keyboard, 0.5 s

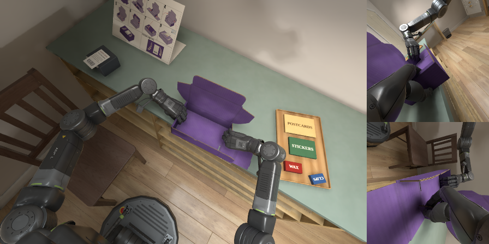R 258 772 264, 5 80 60, -100 3 5, 0, tips 14 42 124, 18 54 125, 5 54 125, -13 53 121, -28 51 110. L 10 781 353, 26 96 -11, -83 28 49, 5, tips 14 -41 123, 22 -60 124, 4 -60 124, -13 -60 122, -27 -64 110. Base. Camera 1602, 5 91 40, 100 -5 0

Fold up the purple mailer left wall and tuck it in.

R> s1 L> f6 s1 k1 q1 x5 thumb 4 -1 -1 index 0 -3 1 middle 0 -2 1 little 0 -3 0
